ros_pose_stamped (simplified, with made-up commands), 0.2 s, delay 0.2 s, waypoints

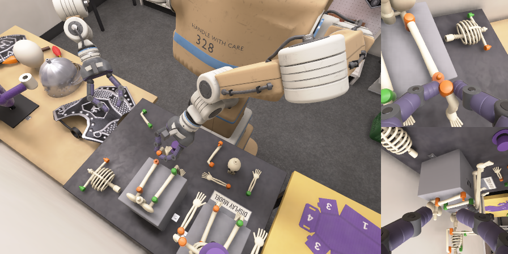R 380 -243 250, 41 65 -64, -85 53 0, 26, tips 0 -22 146, 0 21 146. L 415 -35 192, 50 -38 -78, -33 -92 23, 10, tips 0 16 146, 0 -11 146. Base. Camera 610 195 832, -43 -27 -86, -52 85 0
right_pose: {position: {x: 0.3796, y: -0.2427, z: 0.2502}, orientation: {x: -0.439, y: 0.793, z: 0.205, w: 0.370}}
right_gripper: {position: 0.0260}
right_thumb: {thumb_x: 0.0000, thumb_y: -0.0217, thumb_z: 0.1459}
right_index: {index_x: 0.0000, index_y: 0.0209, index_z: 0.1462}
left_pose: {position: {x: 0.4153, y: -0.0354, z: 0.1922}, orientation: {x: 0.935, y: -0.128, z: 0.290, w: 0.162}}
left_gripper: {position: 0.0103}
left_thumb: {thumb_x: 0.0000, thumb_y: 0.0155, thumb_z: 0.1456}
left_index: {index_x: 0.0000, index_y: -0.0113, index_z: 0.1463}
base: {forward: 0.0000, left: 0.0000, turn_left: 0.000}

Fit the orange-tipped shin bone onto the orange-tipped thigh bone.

right_pose: {position: {x: 0.3797, y: -0.2422, z: 0.2506}, orientation: {x: -0.440, y: 0.793, z: 0.203, w: 0.370}}
right_gripper: {position: 0.0267}
right_thumb: {thumb_x: 0.0000, thumb_y: -0.0224, thumb_z: 0.1459}
right_index: {index_x: 0.0000, index_y: 0.0219, index_z: 0.1463}
left_pose: {position: {x: 0.4308, y: -0.0382, z: 0.2005}, orientation: {x: 0.893, y: -0.237, z: 0.363, w: 0.119}}
left_gripper: {position: 0.0000}
left_thumb: {thumb_x: 0.0000, thumb_y: 0.0032, thumb_z: 0.1407}
left_index: {index_x: 0.0000, index_y: 0.0075, index_z: 0.1374}
base: {forward: 0.0006, left: 0.0001, turn_left: 0.000}
